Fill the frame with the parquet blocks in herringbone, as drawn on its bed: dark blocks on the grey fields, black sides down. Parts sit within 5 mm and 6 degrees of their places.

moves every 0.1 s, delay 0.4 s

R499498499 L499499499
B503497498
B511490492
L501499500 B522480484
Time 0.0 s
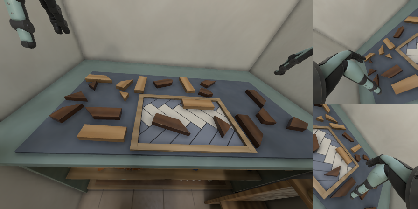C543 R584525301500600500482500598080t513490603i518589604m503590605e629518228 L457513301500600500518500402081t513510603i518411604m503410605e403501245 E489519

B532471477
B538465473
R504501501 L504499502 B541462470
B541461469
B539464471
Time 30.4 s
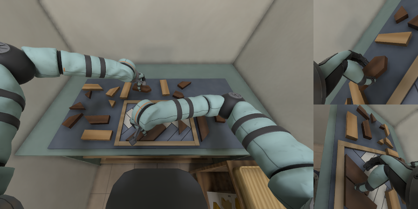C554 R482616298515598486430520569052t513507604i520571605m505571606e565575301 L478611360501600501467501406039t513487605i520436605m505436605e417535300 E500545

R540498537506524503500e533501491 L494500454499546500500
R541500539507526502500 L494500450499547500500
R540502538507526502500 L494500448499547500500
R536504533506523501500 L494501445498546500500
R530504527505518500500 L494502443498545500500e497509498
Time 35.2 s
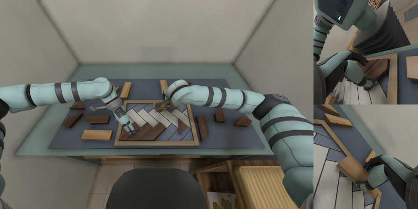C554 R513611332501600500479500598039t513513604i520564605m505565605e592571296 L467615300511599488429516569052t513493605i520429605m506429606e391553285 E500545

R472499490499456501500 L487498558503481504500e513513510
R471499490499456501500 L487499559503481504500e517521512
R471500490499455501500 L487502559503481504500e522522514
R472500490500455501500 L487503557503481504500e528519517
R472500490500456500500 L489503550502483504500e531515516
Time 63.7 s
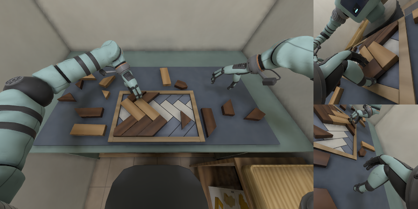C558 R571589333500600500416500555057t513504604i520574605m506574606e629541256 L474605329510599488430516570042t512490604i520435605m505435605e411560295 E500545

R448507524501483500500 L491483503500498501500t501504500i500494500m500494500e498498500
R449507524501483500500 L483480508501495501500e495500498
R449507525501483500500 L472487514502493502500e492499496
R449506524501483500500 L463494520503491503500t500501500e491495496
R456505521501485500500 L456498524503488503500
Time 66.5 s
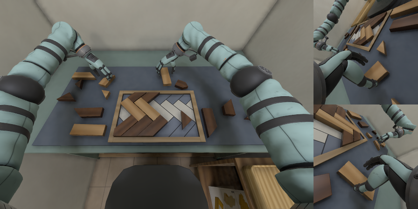C558 R514599362500600500401500489057t513504604i520574605m506574606e568556302 L431599354500600500407500537058t513496604i520426605m506426605e408557293 E500545

R501510498t500505500i500495500m500495500
R502506497t500505500i500495500m500495500
R501502497t500504500i500495500m500495500
R501499498t500504500i500495500m500495500
Rt500504500i500495500m500494500
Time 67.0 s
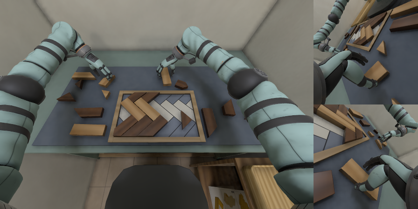C558 R514604362500600500401500488050t513508605i520570605m506571606e567558301 L431599354500600500407500537058t513496604i520426605m506426605e408557293 E500545

Rt500503500i500499500m500498499
Rt501512498i499496499m500495498
Rt501521496i499492498m499492497
R501497498t501523495i499490498m499490497
R501493498t501523495i499488498m499488497
R501488497m500488497
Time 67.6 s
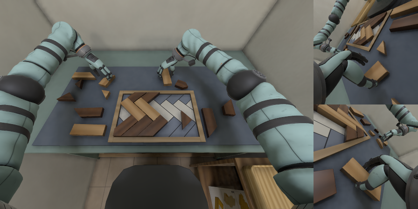C558 R514606362500600500401500488041t513511605i520565605m506565606e567559301 L431599354500600500407500537058t513496604i520426605m506426605e408557293 E500545

R501483497
R501482498
R500487498
R500493498
hold
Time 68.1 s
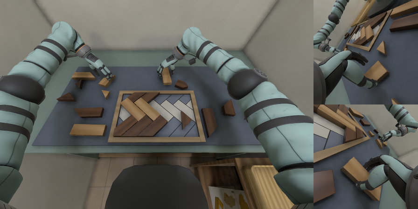C558 R514603362500600500401500488039t513513604i520565605m505565605e567558301 L431599354500600500407500537058t513496604i520426605m506426605e408557293 E500545

hold
R500492488500497500500e507497500
R498488477501493500500e517497498
R498491464501488500500
R497496452500484501500
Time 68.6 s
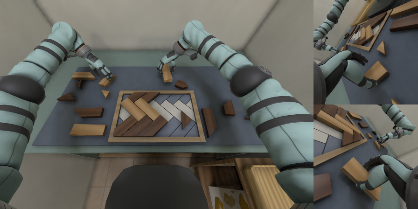C558 R514598362500600500401500488039t513513604i520564605m505564605e568556302 L431599354500600500407500537058t513496604i520426605m506426605e408557293 E500545

R495498444500481501500
R494499439500479500500
R494501437499477500500
R494503438499478500500
R495504445499481500500
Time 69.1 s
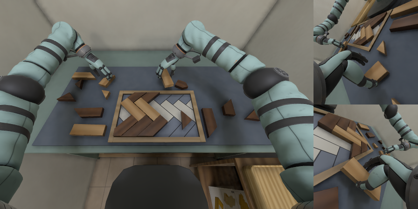C558 R512596347500600501404501471039t513513604i520564605m505564605e579557299 L431599354500600500407500537058t513496604i520426605m506426605e408557293 E500545

R497504456499484500500
R498504471499489501500
R499503484499494501500
R500501493
R500500497
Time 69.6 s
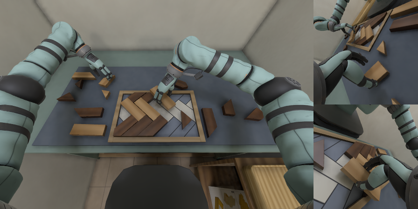C558 R509597315500600502423501437039t513513604i520564605m505564605e588561296 L431599354500600500407500537058t513496604i520426605m506426605e408557293 E500545

hold
hold
hold
hold
R500498500
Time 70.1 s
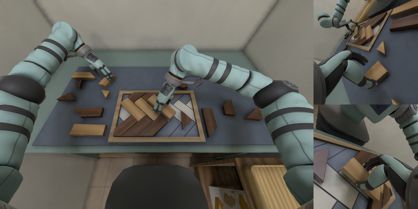C558 R508599307499600501430500429039t513513604i520564605m505564605e588563295 L431599354500600500407500537058t513496604i520426605m506426605e408557293 E500545

hold
hold
R501499499
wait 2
R502499500501500500500 L501504498
L500510498t500497500i500503500m500503500
R502502499501500500500 L500512498t500495500i500505500m500505500
R501504499 L501511498t500495500
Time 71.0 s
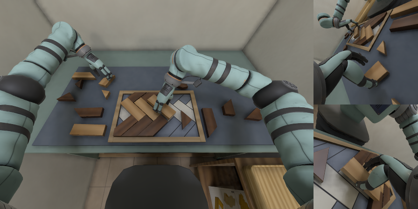C558 R508599307499600501430500429039t513513604i520564605m505564605e588564295 L431599354500600500407500537058t513496604i520426605m506426605e408557293 E500545

R500504499 L501507497t500495500i500505500m500505500
R500504499 L501502497t500496500i500505500m500505500
R499503498 L501499498t500496500i500505500m500505500
R497501498 Lt500496500i500505500m500505500
R498500499498500503500 Lt500501500i500501500m500506500
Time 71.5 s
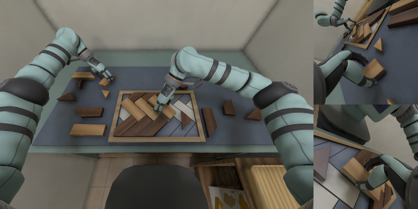C558 R509601308499600502430501429039t513513604i520564605m505564605e589564295 L430605355500600500407500537050t513492604i520430605m505430605e409560293 E500545

R500501501495500506500 Lt500493499i500503499m500503499
R502502502492500508500 Lt501483498i499507499m500506498
R503502502490500510500 Lt502475495i499510498m500508497
R503501501493500507500 L501495498t502477495m499509497
R502500500497500503500 L501490498t502477495i499512498m499512497
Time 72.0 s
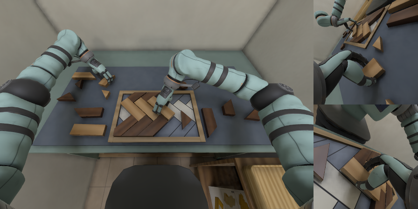C558 R508603308497600501430499429039t513513604i520564605m505564605e588566294 L431606355500600500407500537042t513490605i520435606m505435606e409560293 E500545

R501499499499500501500 L500485497t501478495
R500498498 L500483497i499513498
L501487498
L501492498
hold
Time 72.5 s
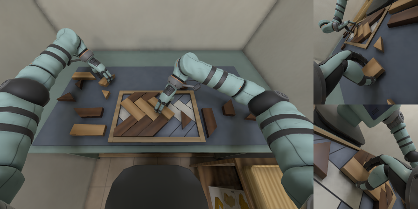C558 R508604308485598488431481430039t513513604i520564605m505564605e589572292 L431604354500600500407500537039t513487604i520435605m505435605e409559293 E500545

hold
hold
hold
hold
hold
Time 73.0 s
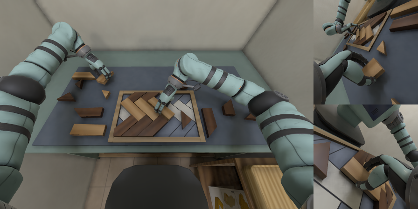C558 R508604308484598488431480430039t513513604i520564605m505564605e589572292 L430599354500600500407500537039t513487604i520436605m505436605e408557293 E500545

L500498497
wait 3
Rt501512498i499495499m500495499 L505492492500495500500
R501499499500501500500t500499500i500499500m500499500 L511488484500490500500
Ri500501500m500501500 L516491473500483500500
R500497498500500500500t500499500i500502500m500502500 L521496464499477500500
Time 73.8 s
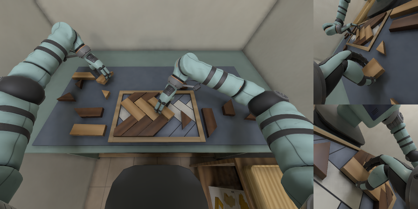C558 R508604308484598488431480430039t513513604i520564605m505564605e589572292 L430599354500600500407500537039t513487604i520436605m505436605e408557293 E500545

R500496498t500499500i500503500m500503500 L524498458499473500500
R501494499t500497500i500504500m500504500 L527498455499471499500
R501492499t500494500i500506500m500507500 L529499453499469499500
R502489499t500498500i500502500m500503500 L530500452499469499500
R506484495501499499500t500495500i500506500m500506500 L530501452499470498500
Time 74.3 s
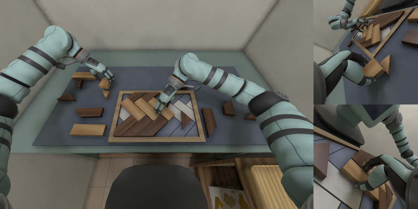C558 R508604308484598488431480431043t513511604i520566605m506566605e589572292 L438596342498600500400498508039t513487604i520436605m505436605e392560281 E500545

R512481491502498498500t500491500i500511500m500510500e511483500 L529502454499470498500
R521486486503498497500t500488500i500511501m500512500 L525502459499474498500
R528493481504498495500i500509500 L521501467500480499500
R534499478504497494500 L514501479500487499500
R536502476505496493500 L507501489499493499500
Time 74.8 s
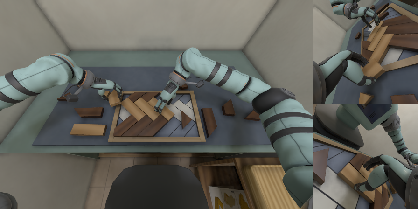C558 R510598307486598488431482430055t513505605i520573605m506573605e591569293 L454597317499600499413499451039t513487604i520436605m505436605e376556263 E500545

R532504478504496494500 L503500495499497499500
R526505482503497495500
R517504488502498497500
R509503493501499498500
hold
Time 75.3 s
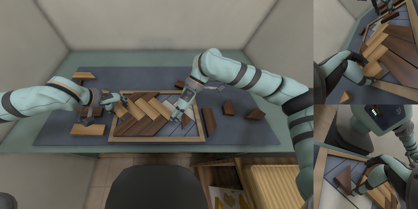C558 R526597297496600497434495425076t512494604i520584605m506584605e604562287 L461599305501600499430500429039t513487604i520436605m505436605e375555261 E500545

hold
R500499499
hold
hold
hold
L500499499
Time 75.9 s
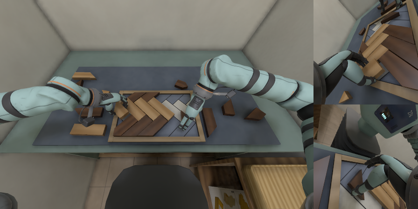C558 R533599293500600500436500423077t512494604i520584605m506584605e611560282 L461599305502600498430500429039t513487604i520436605m505436605e375555261 E500545

R500499499 L500500500
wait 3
L500502499
L500505499
L501506499
L502505499
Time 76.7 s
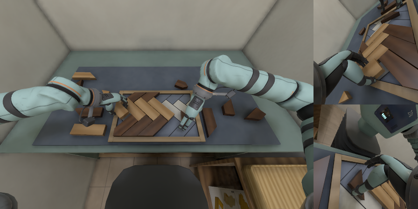C558 R533599293500600500436500423077t512494604i520584605m506584605e611560282 L461599305502600498430500429039t513487604i520436605m505436605e375555261 E500545

L504503498
L506501497
L505500497502500499500
L503500498504500497500
L500501497506500494500
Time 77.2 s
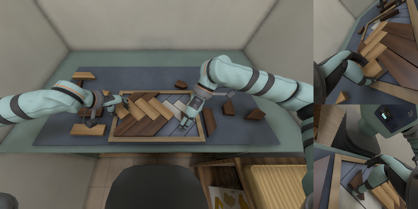C558 R533599293500600500436500423077t512494604i520584605m506584605e611560282 L462602305502600498430500429039t513487604i520436605m505436605e376558261 E500545

L498502496508500492500
L498501497506500494500
hold
L499499499501500499500
hold
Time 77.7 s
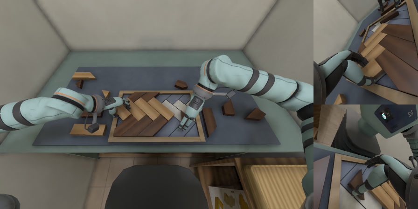C558 R533599293500600500436500423077t512494604i520584605m506584605e611560282 L463604304508600505430510429039t512488604i520436605m505436605e375560259 E500545

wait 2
Lt501488498i499506499m500505498
Lt500499500i500501500m500501500
Lt500501500i500499500m500499500
Lt500501500i500498500m500498500
L500496499t500501500i500498500m500498500
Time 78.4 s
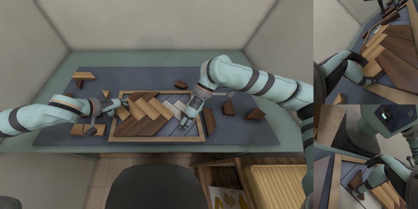C558 R533599293500600500436500423077t512494604i520584605m506584605e611560282 L463604304513599509431516430039t512488604i520436605m505436605e373561254 E500545

L501494499t500502500i500497500m500497500
L501491499t500506500i500493500m500493500
L499488500t500501500i500497500m500497500
L492484502500497501500t500503500i500495500m500495500
L483481505499494501500i500497500
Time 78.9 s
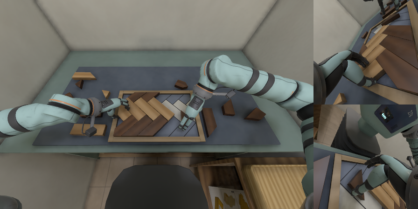C558 R533599293500600500436500423077t512494604i520584605m506584605e611560282 L463603304513599509431516430044t512490604i520434605m505434605e373561254 E500545

L471487508499491501500
L460495512499488502500
L452498515498486502500
L447499517497484503500
L445499517497484503500
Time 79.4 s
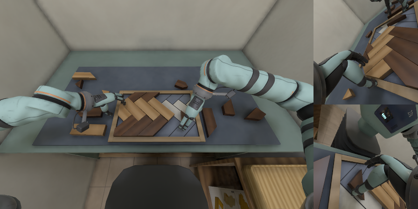C558 R533599293500600500436500423077t512494604i520584605m506584605e611560282 L457596306511599509435514425055t512494605i520427605m505427605e371553253 E500545

L446499517498484502500
L446499517498483502500
L445500516497483503500
L445502516497483502500
L447502516497484502500
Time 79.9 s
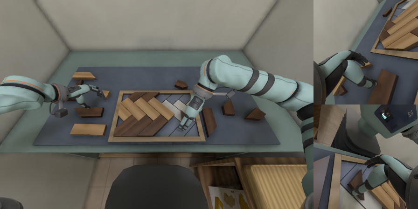C558 R533599293500600500436500423077t512494604i520584605m506584605e611560282 L429596315505600507458508410056t512495605i520427605m505427605e369535239 E500545

L454503514497486502500
L464503511498489501500
L477503507499493501500
L488502503499496501500
L496501500500498501500
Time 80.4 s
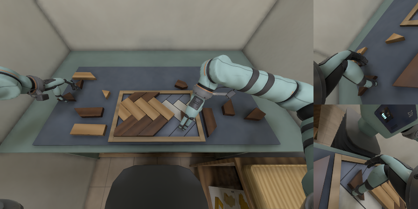C558 R533599293500600500436500424077t512494604i520584605m506584605e611560282 L399597324501600502488502401056t512495605i520427605m505427605e370528235 E500545

hold
hold
hold
L501498499
hold
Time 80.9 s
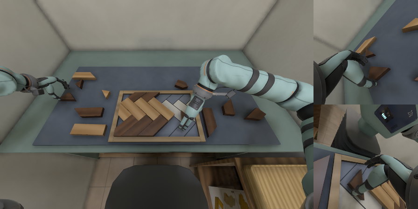C558 R533599293500600500436500423077t512494604i520584605m506584605e611560282 L389599327500600500498500400056t512495605i520427605m505427605e369531237 E500545

L502497500
hold
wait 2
L500504499
L500510499t501497500i500502500m500503500
L500512499t501495500i500504500m500505500
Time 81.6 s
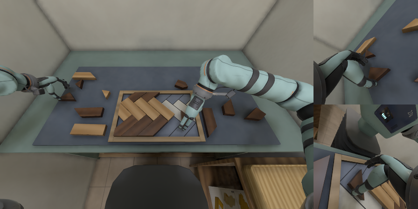C558 R533599293500600500436500423077t512494604i520584605m506584605e611560282 L390599328500600500498500400056t512495605i520427605m505427605e369531237 E500545

L500511499i500505500m500505500
L500507499t500495500i500505500m500505500
L501503499t500496500i500505500m500505500
Lt500496500i500505500m500505500
Lt500496500i500505500m500505500
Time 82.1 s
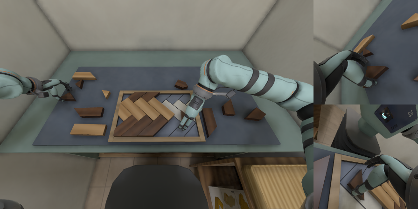C558 R533599293500600500436500423077t512494604i520584605m506584605e611560282 L390604328500600500498500400050t513492605i520429605m505430605e369534237 E500545

Lt500496500i500505500m500505500
Lt500499500i500505500m500506500
Lt500497499i500502499m500502499
L500497499t501488498i499505499m500505498
L500494499t501478495i499508498m500507497
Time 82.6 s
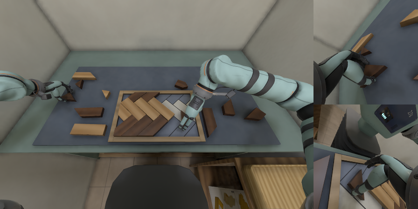C558 R533599293500600500436500423077t512494604i520584605m506584605e611560282 L390606328500600500498500400038t513487605i520436605m505437606e368536238 E500545

L501491499t501477495i499509498m500509497
L501486499t501478495i499511498m500511497
L501483499
L501487498
L501492498
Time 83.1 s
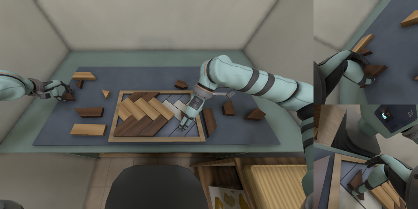C558 R533599293500600500436500423077t512494604i520584605m506584605e611560282 L390605328500600500498500400033t513484604i520438605m505439605e369535238 E500545

hold
hold
hold
L508492499500497500500
L518488500500494500500
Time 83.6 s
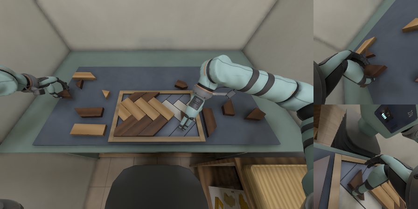C558 R533599293500600500436500423077t512494604i520584605m506584605e611560282 L390599328500600500498500400032t513484604i521439605m505439605e369532237 E500545

L529491500500491500500
L539496500500488500500
L546498501500485501500
L550499501500483501500
L552499501500482500500e514536547
L551498501500483501500e522528552
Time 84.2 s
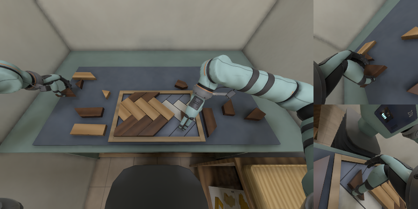C558 R533599293500600500436500423077t512494604i520584605m506584605e611560282 L397596328500600500506500400032t513484604i521439605m505439605e369534239 E500545

L544497501500485501500
L535497501500488501500t503479494i497511497m500511496
L523498500500492501500
L511499499500496500500
L504499498
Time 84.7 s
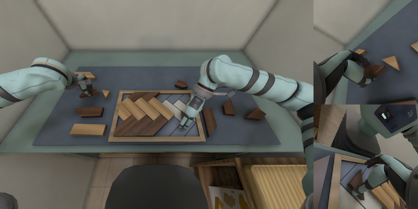C558 R533599293500600500436500423077t512494604i520584605m506584605e611560282 L424596329499600499537500407032t513484604i521439605m505439605e374551260 E500545

hold
hold
hold
Lt500479495
hold
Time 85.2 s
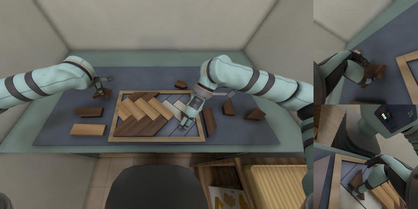C558 R533599292500600500436500423077t512494604i520584605m506584605e611560282 L435596329498600499548500413032t514484604i520439605m504439605e382554272 E500545

L499499499
hold
hold
L500499499
hold
hold
